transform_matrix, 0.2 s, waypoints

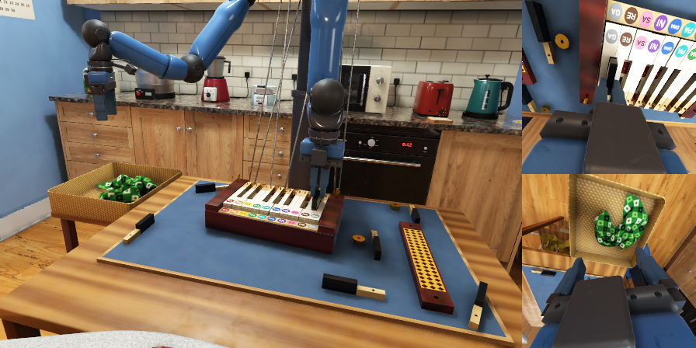R 622 -159 227, 0 0 -100, -50 -87 0, 94. L 317 439 104, 0 0 -100, 52 -85 0, 11. Base. Camera 886 913 401, -60 -73 -33, -78 63 3
right matrix: 0.865 -0.501 -0.004 0.622 -0.501 -0.865 0.000 -0.159 -0.003 0.002 -1.000 0.227; gripper: 0.094
left matrix: 0.852 0.524 0.000 0.317 0.524 -0.852 0.000 0.439 0.000 0.000 -1.000 0.104; gripper: 0.011
base: 0.000 0.000 0.000

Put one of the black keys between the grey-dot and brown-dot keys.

right matrix: 0.865 -0.501 -0.004 0.622 -0.501 -0.865 0.000 -0.159 -0.003 0.002 -1.000 0.228
left matrix: 0.852 0.524 0.000 0.316 0.524 -0.852 0.000 0.437 0.000 0.000 -1.000 0.098; gripper: 0.006
base: -0.001 0.000 0.000
